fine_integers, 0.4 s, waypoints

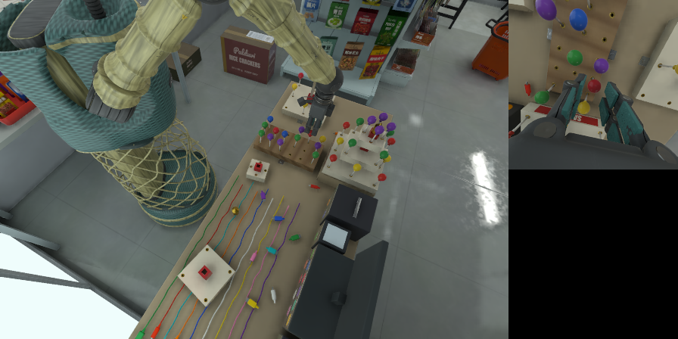R 767 -224 955, 0 0 -100, 53 85 0, 35. Base. Camera 456 -845 1704, 6 51 -86, 100 -9 2
76704,-22375,95528,-8575,-30210,-11,3473,0,0,0

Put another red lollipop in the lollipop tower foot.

76733,-22245,91638,-8582,-30218,1,3473,-7,0,1
